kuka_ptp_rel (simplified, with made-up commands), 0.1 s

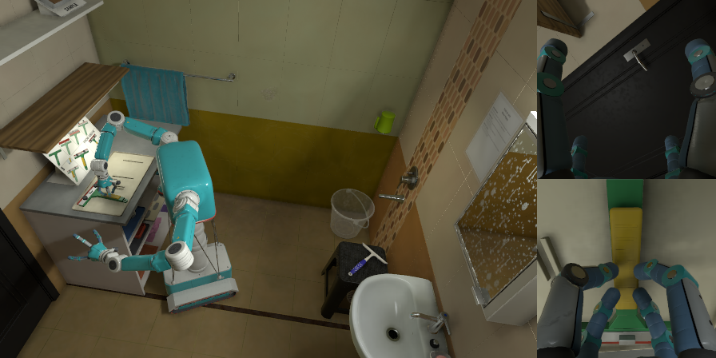R joints 105 55 -105 109 -77 64 -124, 436 -202 48, 0 1 -100, 98 22 0, 24, tips 0 -19 124, 19 0 124, 0 18 124, -18 0 123. L joints 57 98 -70 114 -129 -25 -131, 515 298 229, 69 -73 -4, -14 -7 -99, 126, tips 0 73 123, 73 0 123, 0 -73 123, -73 0 123. Torso joints 385. Base. Camera 133 1413 1541, -30 -67 -68, -94 34 7

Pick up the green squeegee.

R: PTP_REL {A1 0.55, A2 0.17, A3 -0.64, A4 -2.17, A5 1.41, A6 0.25, A7 -2.71}
R: GRIP(60.2)
R: SET_thumb({thumb_x 0.0, thumb_y -1.0, thumb_z -0.5})
R: SET_ring({ring_x -1.2, ring_y 0.0, ring_z -0.6})
L: PTP_REL {A1 -0.04, A2 -0.09, A3 -0.02, A4 -0.07, A5 -0.01, A6 0.00, A7 -0.04}
